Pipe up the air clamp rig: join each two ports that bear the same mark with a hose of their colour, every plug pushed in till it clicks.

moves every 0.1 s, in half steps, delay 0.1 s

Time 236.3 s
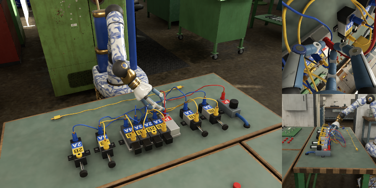C532 R517655468568570478560429462020t500482646i511514648m493517648e465568550

R513498495
R513492495
R511492498i491497496m510491494
R506492499i492501498m510495495
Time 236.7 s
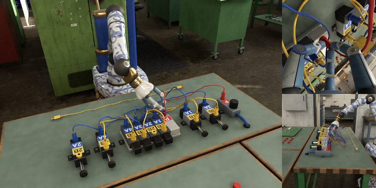C532 R519653468567571478561431462011t500482646i510505647m492508647e465568551

Ri493504498m511498495
Ri494503499
Ri494501498
hold
Rt500501501i505506500m493503500
Rt500499501i508509500m489505500
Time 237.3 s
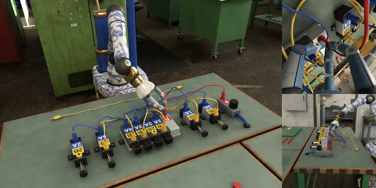C532 R519653467567572479561431461009t500482646i510502647m492505647e466568551

R502496500i509510500m488506500
R496494501i505505500m492504500
R491490502i501500500m499501500
R485484505
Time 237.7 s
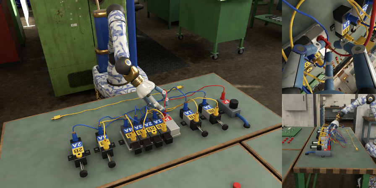C532 R520652468567571479561431461024t500482647i518511646m482511646e466568552

R480476508m502498500
R471460518i499499500
R470448532m501498500
R487452565
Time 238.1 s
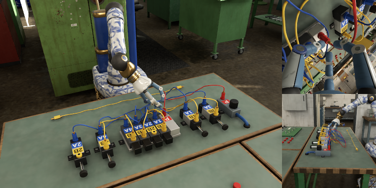C532 R515646470567571479561431461022t500481647i517510646m483510646e464565556

R506466590502502500500
R513482579510508500500m500501500
R511494552520516501500
R510502535529524500500
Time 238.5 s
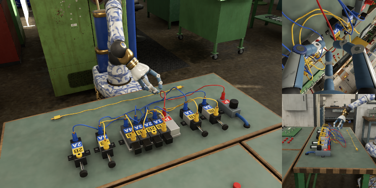C532 R514639483566572478561431460021t500481647i516510646m484509646e461560572

R512502538533528501500
R511502540534530502500
R513504540537530500500
R513506542537532500500
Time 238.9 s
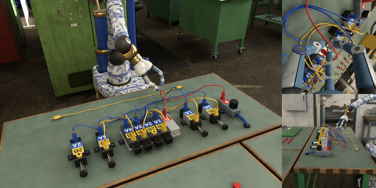C532 R516639493561577482550445433022t500481647i516510646m484510646e461558577

R513506542537532500500
R515506542535530500500
R515508542534530502500
R515510542534532502500
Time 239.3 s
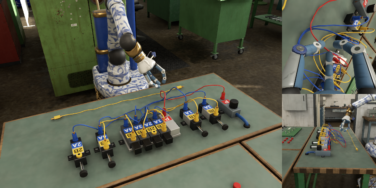C532 R519641502558581490532466411022t500481647i516510646m484510646e461558581

R515510542537532500500
R515512540537530500500
R515514540535530500500
R515514540535532500500
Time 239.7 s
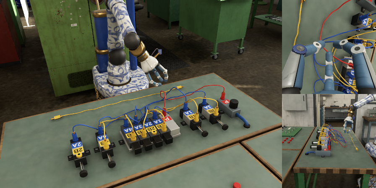C532 R522643512555583498510491401022t500481647i516510646m484510646e461558583

R515514540535532500500
R516516539534530502500
R516516537534530502500
R514516536537530500500
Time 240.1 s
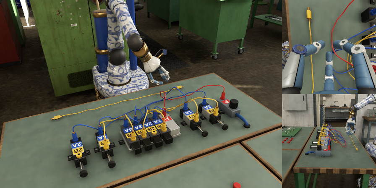C532 R526646520555583506487516402022t500481647i516510646m484510646e461558583

R515516534537532500500
R514518530535532500500
R514520530535530500500
R514520528535530500500
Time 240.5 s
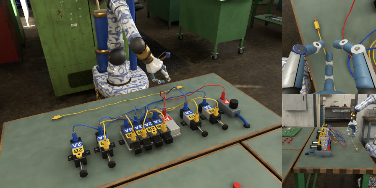C532 R529650528557581515465541416022t500481647i516510646m484510646e462558582

R514520528534532502500
R513520525534532502500
R512520521535530500500
R510520517535530500500
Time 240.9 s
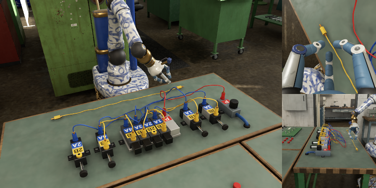C532 R532654534561576522447559439022t500481647i516510646m484510646e464558579

R509518514533530499500
R508516510527524500500
R507512506518518500500
R505514505512510501500
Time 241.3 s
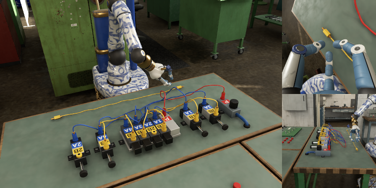C532 R534658537566571526437570467022t500481647i516510646m484510646e465559575

R505514505506504499500
R503508503
hold
hold
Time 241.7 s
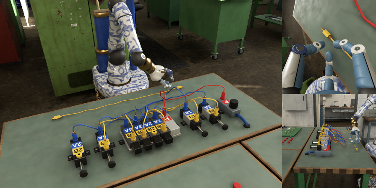C532 R535660538567569527436572474022t500481647i516510646m484510646e466560573

hold
R521508507
R540520515500502500500
R543530518
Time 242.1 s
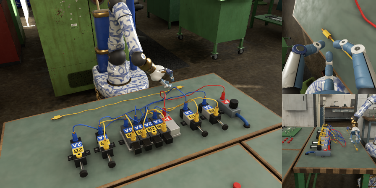C532 R536661539567569527436572474022t500481647i516510646m484510646e467560573

R534536514
R522534509
R515526506
R509518504
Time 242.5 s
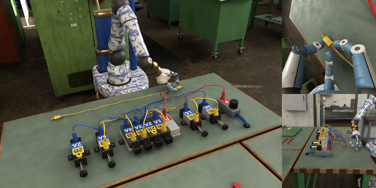C532 R544668542567569527435572475022t500481647i516510646m484510646e471562568

R505514503
hold
R502506500i501503501
Rm499504502
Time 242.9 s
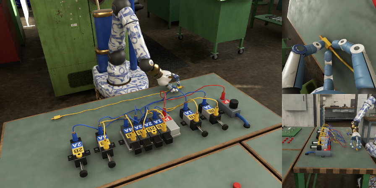C532 R545671542567569526436572474019t500481647i516507645m485507645e473563566

Ri501505502
Rt500501499i490497500m510497499
Ri485495494m515495494
Ri487496495m513496495
Ri493500497m509499497
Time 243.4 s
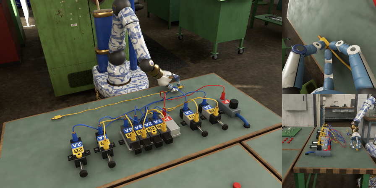C532 R545671542567569526435572474009t500482646i510503645m490503644e473563565

Rm509500497
Ri493501498
Rm508500497
hold
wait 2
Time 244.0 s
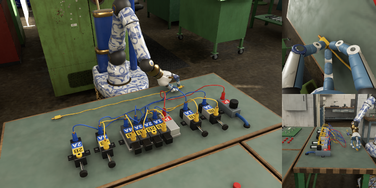C532 R545671542567569526436572475009t500483646i510503645m491504645e473563565

R500486500
R500470500
R499452498497498503500
R498438491492494508500
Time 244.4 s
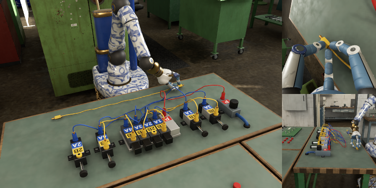C532 R545667542567570526435572474010t500483646i510504646m491504645e472562568

R495418476484490517500
R488406462476488523500
R483402443473486529500
R477406429473486529500
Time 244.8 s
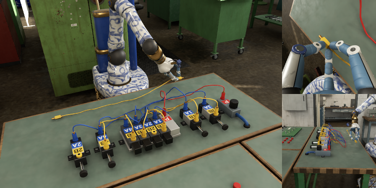C532 R543650536555581521429558460010t500483646i510504646m491504645e466559579

R472416416473486529500
R470424409473486529500
R469434403473486529500
R466444398475486527500
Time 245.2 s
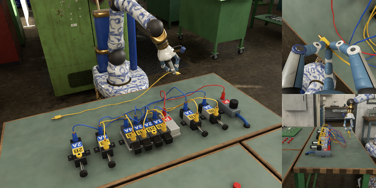C532 R537633518535593508425533443010t500483646i510504646m491504645e467559579

R465454395475486527500
R464462391475486527500
R464470391473486527500
R462476389473486527500
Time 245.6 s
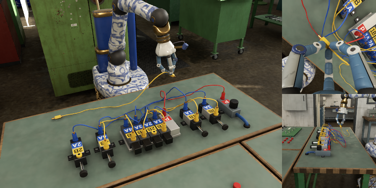C532 R529623495517598493427508432010t500483646i510504646m491504645e472562569

R462484389473486527500
R465494387473486529500
R463506387471486528500
R464516389470484530500
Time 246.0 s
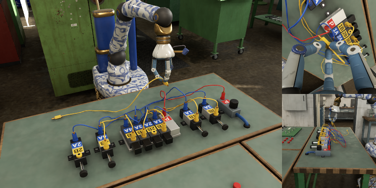C532 R521620471499597475435481426010t500483646i510504646m491504645e478567558

R465530393470482532500
R468546400468482534500
R473562414468482534500e529518488
R477572431470482532500e531514497
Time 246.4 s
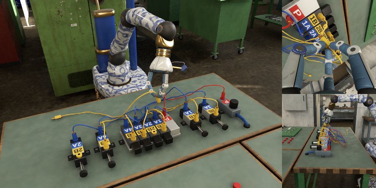C532 R513627449483587454452452427010t500483646i510504646m491504645e484573549

R486572454473484527500
R492568472479488520500
R497556487487492513500
R499546494492494508500
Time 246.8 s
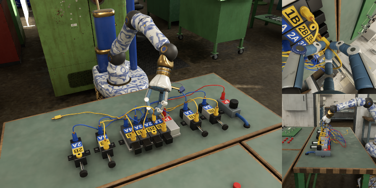C532 R509640439474574438468433433010t500483646i510504646m491504645e490576549

R499532498
R498522500
R498512500
hold
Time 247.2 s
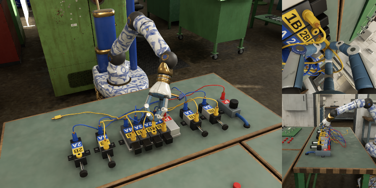C532 R509646438473572436471430434010t500483646i510504646m491504645e492577549

hold
hold
R505508505498500500500
R508514508496500499500
R507514506
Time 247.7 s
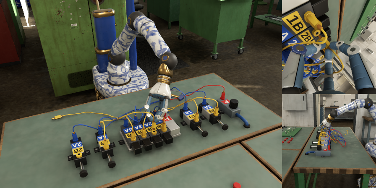C532 R510648439473571435471430435010t500483646i510504646m491504645e492577549

R498512500
R495510497
R495508497
R497508497
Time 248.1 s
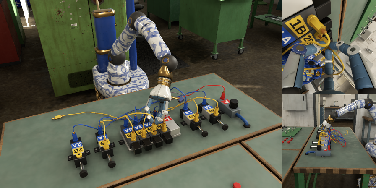C532 R510650439473571435471429435010t500483646i510504646m491504645e493578550

R498508500
hold
hold
R500504500500500502500
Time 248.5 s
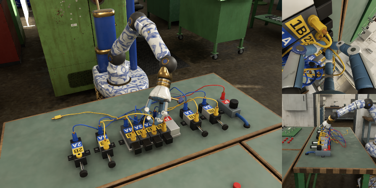C532 R509651439473571434471429436010t500483646i510505646m491505645e494578549

hold
hold
R500510500
R500520500
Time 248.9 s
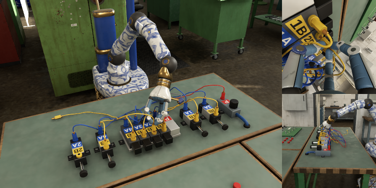C532 R509651439473570434471429436010t500483646i510506646m491505645e494578549

R500526500
R501528502
R501530504
R501534502i492493496m507493496
